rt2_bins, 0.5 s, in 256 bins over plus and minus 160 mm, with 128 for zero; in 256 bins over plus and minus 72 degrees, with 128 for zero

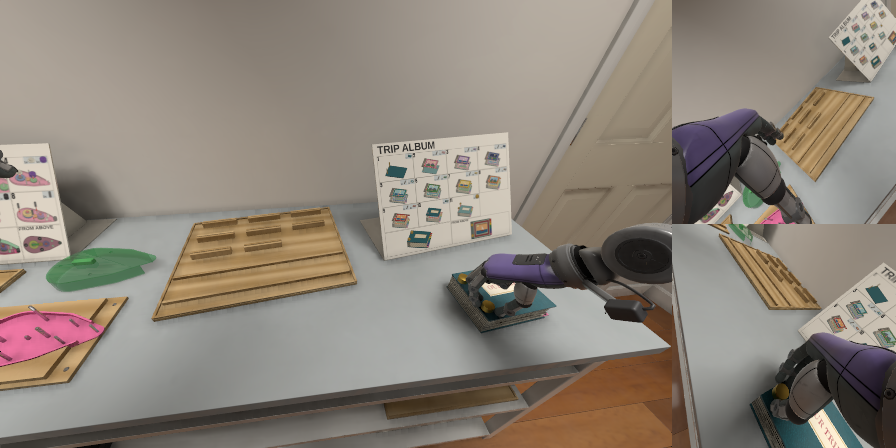R 502 -232 61, 0 0 -100, 57 82 -1, 23, tips 15 28 124, 24 65 125, 6 66 125, -10 41 61. L 290 380 362, 0 0 -100, -100 0 0, 96, tips 15 12 123, 21 -106 124, 4 -106 125, -13 -107 122. Base. Head 9 36. Camera 189 14 451, 79 13 -59, 16 -99 0

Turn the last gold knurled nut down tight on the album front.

0 129 128 128 128 128 203 210 128 131 128 128 126 129 128 124 128 128 128 131 128 128 128 128 128 128 0 128 128 128 128 128 128 128 128 128 128 128 128 128 128 128 128 128
